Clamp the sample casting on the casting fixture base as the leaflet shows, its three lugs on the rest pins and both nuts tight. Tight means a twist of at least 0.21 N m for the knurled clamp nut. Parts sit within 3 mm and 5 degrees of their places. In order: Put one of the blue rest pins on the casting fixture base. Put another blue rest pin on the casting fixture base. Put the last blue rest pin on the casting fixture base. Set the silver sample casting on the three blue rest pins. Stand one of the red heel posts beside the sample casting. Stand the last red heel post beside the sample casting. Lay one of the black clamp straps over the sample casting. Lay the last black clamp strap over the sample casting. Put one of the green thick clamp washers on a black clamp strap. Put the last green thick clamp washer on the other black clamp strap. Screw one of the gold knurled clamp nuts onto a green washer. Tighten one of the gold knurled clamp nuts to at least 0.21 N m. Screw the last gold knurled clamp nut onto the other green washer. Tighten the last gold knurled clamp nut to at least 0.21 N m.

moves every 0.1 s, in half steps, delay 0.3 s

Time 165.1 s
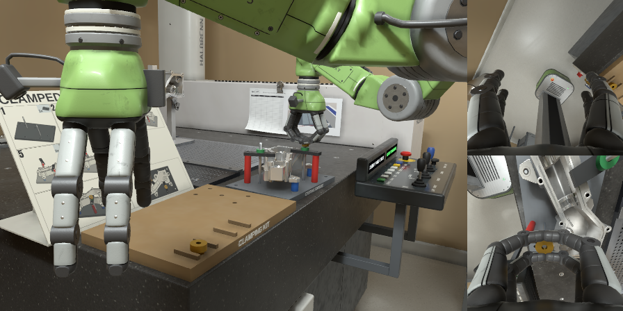C512 R549545523500600501426499568000t519494629i518503629m482506629r482495630e592509464 L473530336500600500491500600126t518574647i518426647m482426647r482574647e548486345

R501504497500518500500t500491502i500511501m500509501r500490501
R501504497500430500500t500490502i500513502m500509502r500488502
R502502499500390500500t500492502i500512503r500488503
R502498499500382500500t500497501r500494502
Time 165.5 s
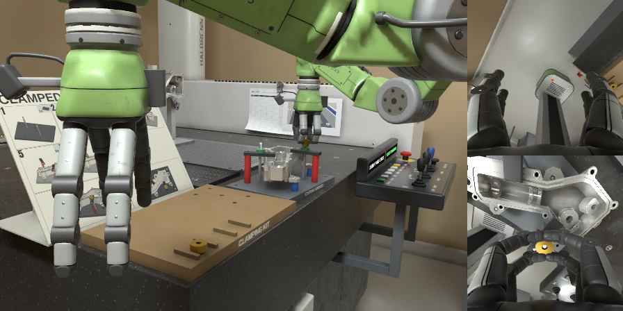C512 R549545523500600501501499600000t519494628i518504628m482507628r482495629e591510464 L473530336500600500491500600126t518574647i518426647m482426647r482574647e548486345

R504496498500384500500t499500500i500501501r500499501
R503498497500384500500t500501500r500501500
R502498499500382500500
R502500499500382500500i500499500
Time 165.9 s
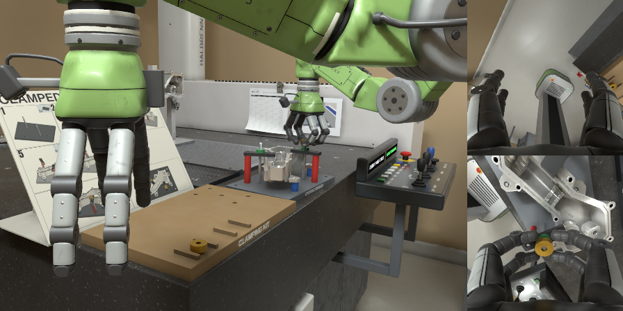C512 R549546523500600500437500578018t519483631i518517630m482515630r482483631e592509464 L473530337500600500491500600126t518574647i518426647m482426647r482574647e548486345

R502500499500384500500r500501500
R500498500500382500500
R502498499500382500500
R501498497500384500500
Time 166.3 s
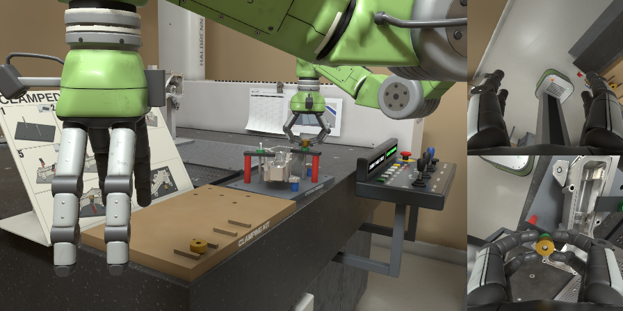C512 R549546523500600500400500500016t519484631i518516631m482516630r482484631e592507463 L473530336500600500491500600126t518574647i518426647m482426647r482574647e548486345

R502500499502384499500
R502500499503382501500
R502498499500382500500
R502498499500384500500
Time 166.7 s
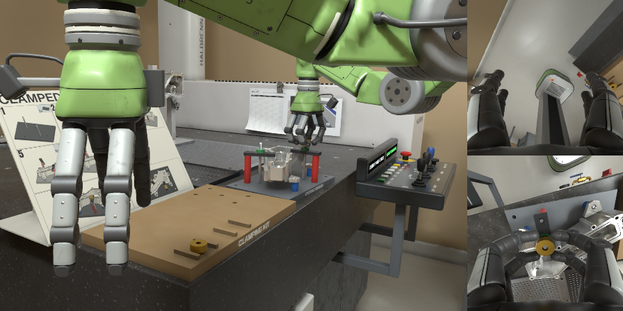C512 R549546523500600499438500422016t519484631i518516631m482516630r482484631e592505463 L473530337500600500491500600126t518574647i518426647m482426647r482574647e548486345

R502498499500384500500
R502498499500384500500
R503500497500382500500
R501500497501382502500
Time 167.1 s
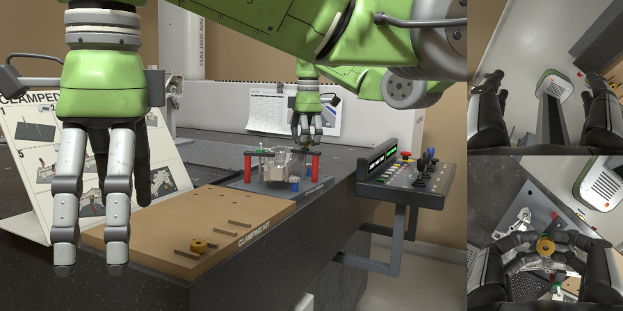C512 R549546523500600500533500406016t519484631i518516631m482516630r482484631e593501462 L473530337500600500491500600126t518574647i518426647m482426647r482574647e548486345

R502498499501384502500
R502498499500384500500t500503500i500497500m500498501r500503500
R502500499500382500500t500505500i500495500m500496501r500505500
R502498499501382502500i500495500m500495500r500505500
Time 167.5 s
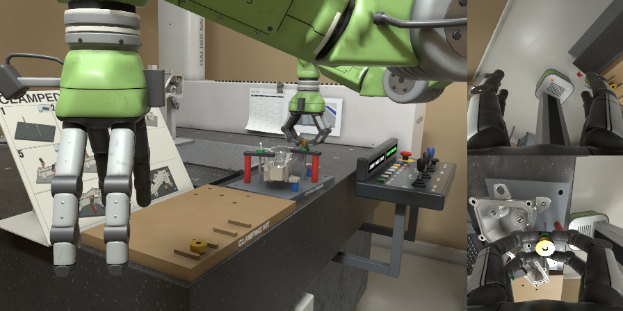C512 R549546523500600500590500457016t519484631i518516631m482516630r482484631e593499461 L473530337500600500491500600126t518574647i518426647m482426647r482574647e548486345

R504498498500384500500t500504500i500495500m500495500r500505500
R502498499500392500500t500504500i500495500m500494500r500505500
R502498499500432500500i500495500m500495500r500505500
R502498499501484502500t500504500i500500499m500495500r500501500
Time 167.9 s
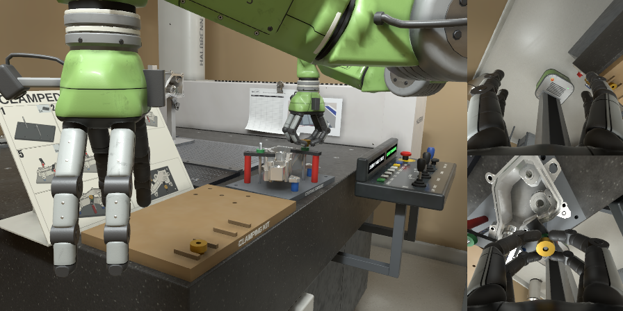C512 R549546523500600500590500544008t519488631i518512631m482513631r482488631e594495461 L473530337500600500491500600126t518574647i518426647m482426647r482574647e548486345

R502500499501546502500t500504499m500496499
R502500499500596500500t500503497i500494496m500494496r500506496
R502500499500614500500t500505495i500488494m500490493r500511493
R502498499500616500500t500507494i500485492m500487491r500515491
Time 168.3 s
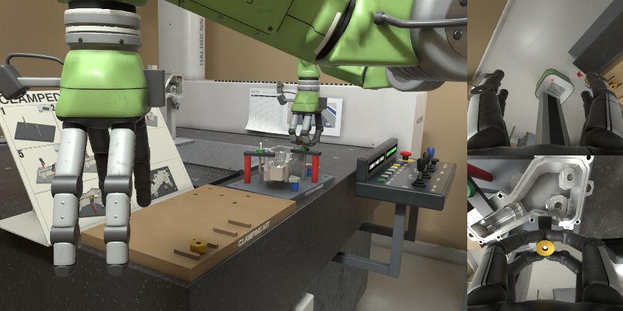C512 R549546523500600500557500582001t519492631i518509632m482508631r482492632e594493461 L473530337500600500491500600126t518574647i518426647m482426647r482574647e548486345

R502498499500618500500
R500496500500618500500m500488493r500512493
R500496500500618500500
R500496500500618500500
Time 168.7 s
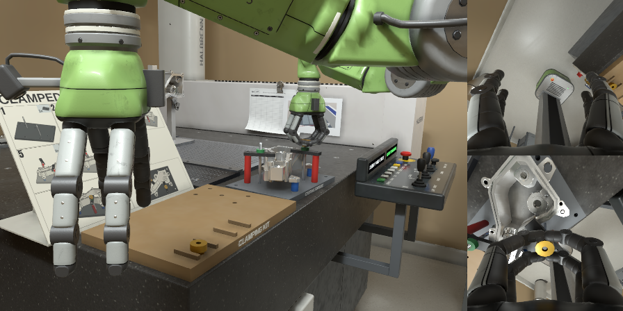C512 R549546523500600500599500516000t519494629i518506629m482506630r482494630e594497461 L473530337500600500491500600126t518574647i518426647m482426647r482574647e548486345

R500498500500618500500
R500498500500618500500
R502496499500618500500
R502498499500616500500
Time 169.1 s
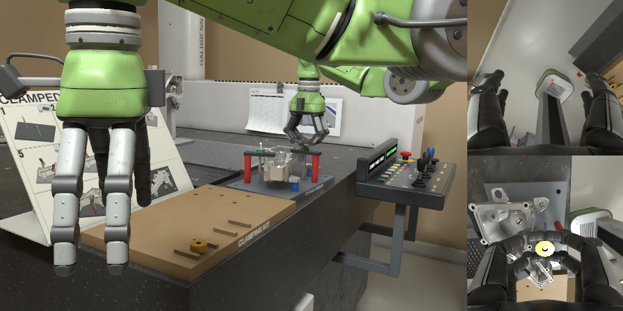C512 R549546523500600500574500433000t519494629i518506629m482506630r482494630e593500461 L473530337500600500491500600126t518574647i518426647m482426647r482574647e548486345

R500498500500616500500
R502496499500616500500
R502496499498618501500
R502498499498618501500
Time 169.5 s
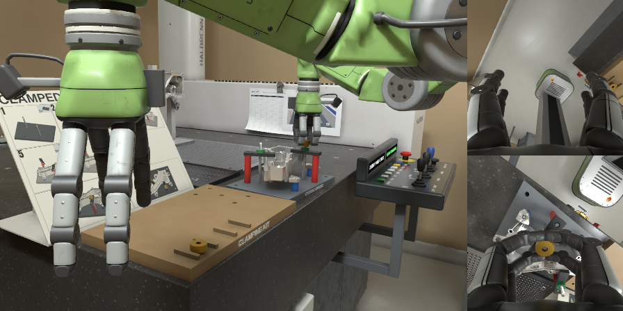C512 R549546523500600500493500400000t519494629i518506629m482506630r482494630e593503462 L473530337500600500491500600126t518574647i518426647m482426647r482574647e548486345

R502498499500618500500
R502498499500618500500
R502498499500616500500
R502498499498616501500
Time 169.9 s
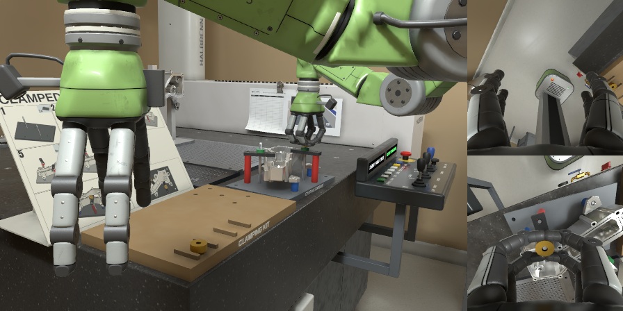C512 R549546523500600500418500443000t519494629i518505629m482506630r482494630e593506462 L473530337500600500491500600126t518574647i518426647m482426647r482574647e548486345

R502498499498616501500
R502498499500618500500
R502496499500618500500
R502496499500616500500
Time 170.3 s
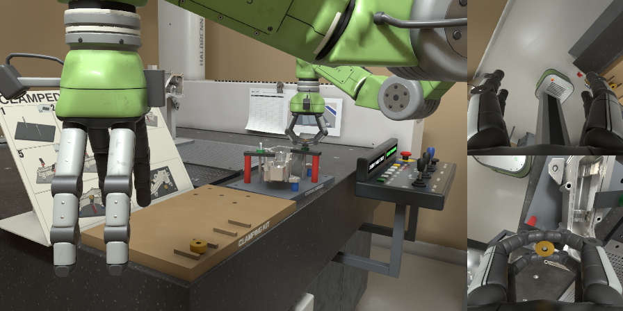C512 R549546523500600500404500529000t519494629i518505629m482506630r482494630e592508463 L473530337500600500491500600126t518574647i518426647m482426647r482574647e548486345

R502498499500616500500t500503498i500494496m500493495r500507495
R501498497500610500500t500496500i500503500m500503499r500498499
R501496497501568502500t500491501i500509501m500509500r500491500
Rt500491502i500510501m500510501r500490501
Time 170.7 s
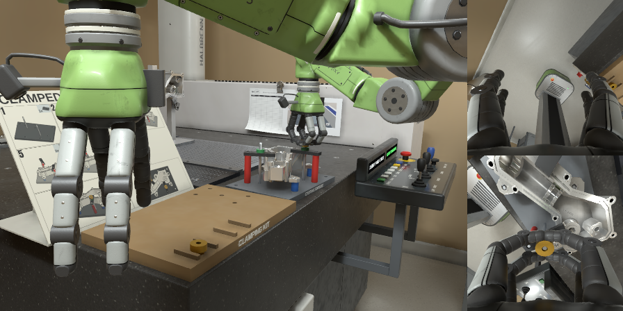C512 R549546523500600500463500593000t519494629i518505629m482506630r482494630e592510464 L473530337500600500491500600126t518574647i518426647m482426647r482574647e548486345

R502498499500502500500t499493501i500510501m500510501r500491501
Rt499498500i500505500m500505500
R502500499500492500500i500501500m500501500r500499500
R502498499500450500500m500499500r500501500
